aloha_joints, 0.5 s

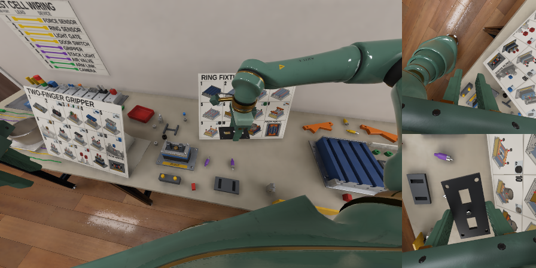R joints 108 51 -112 121 -117 91 -35, 397 -217 161, 0 -1 -100, 98 -22 0, 55. L joints 137 73 -113 137 150 -115 9, 304 290 296, -1 0 -100, 100 -3 -1, 24. Torso joints 375. Base. Camera 126 -18 553, 59 -15 -80, -25 -97 0
[2.399, 1.268, -1.967, 2.390, 2.613, -2.006, 0.154, 0.22, 1.877, 0.885, -1.947, 2.116, -2.038, 1.584, -0.613, 0.50, 0.375, 0.000, 0.000, 0.000]

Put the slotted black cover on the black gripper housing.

[2.400, 1.268, -1.967, 2.391, 2.613, -2.005, 0.155, 0.22, 1.819, 0.661, -1.874, 2.056, -2.029, 1.586, -0.447, 0.41, 0.375, 0.000, 0.000, 0.000]
